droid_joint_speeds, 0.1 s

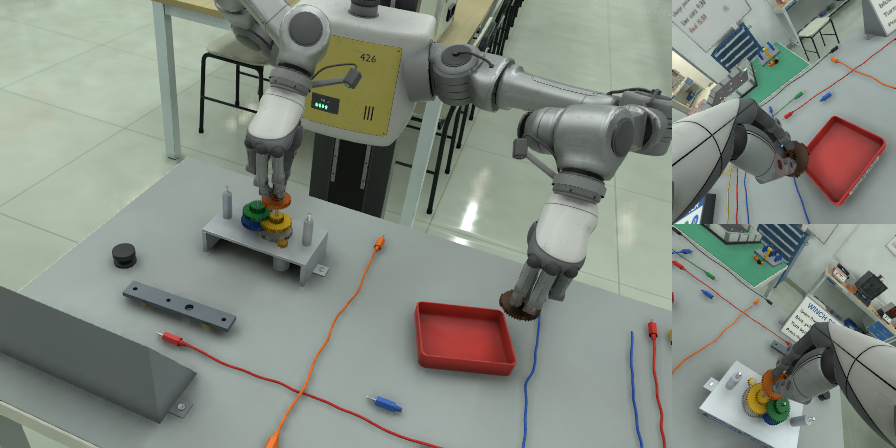R joints 133 43 -111 119 84 -60 109, 599 10 151, 1 0 -100, 100 -10 1, 2, tips 17 40 135, 26 58 136, 7 60 135, -10 45 64. L joints 67 83 -50 108 78 -70 38, 672 403 129, 0 0 -100, -100 10 0, 9, tips 16 -37 134, 26 -63 136, 7 -61 135, -11 -46 63. Torso joints 494. Camera 1286 244 648, -78 -15 -61, -27 96 11

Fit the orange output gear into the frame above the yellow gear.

[-0.02, 0.01, -0.04, 0.14, -0.13, 0.02, 0.17, 1.00, 0.000, 0.000, 0.000, 0.000, 0.000, 0.000, 0.000, 0.000, 0.000, 0.000, 0.000, 0.000, -0.01, 0.01, 0.00, 0.02, 0.00, 0.00, 0.01, 1.00, 0.000, 0.000, 0.000, 0.000, 0.000, 0.000, 0.000, 0.000, 0.000, 0.000, 0.000, 0.000, 0.003]
